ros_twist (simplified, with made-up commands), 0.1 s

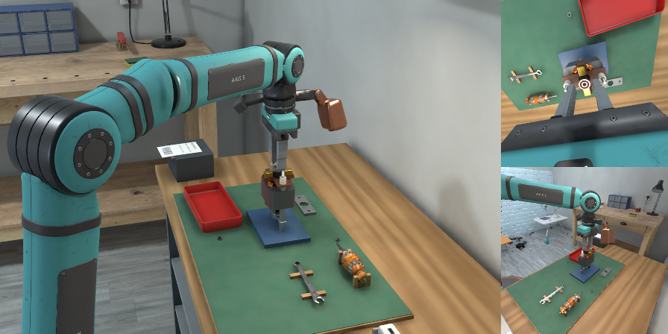R 557 436 190, 0 0 -100, -3 100 0, 33. Camera 218 -686 728, 21 88 -43, 97 -24 -1

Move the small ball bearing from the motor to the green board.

twist: {linear: {x: -0.002, y: -0.003, z: -0.025}, angular: {x: 0.00, y: 0.00, z: 0.00}}
gripper: {position: 0.032}
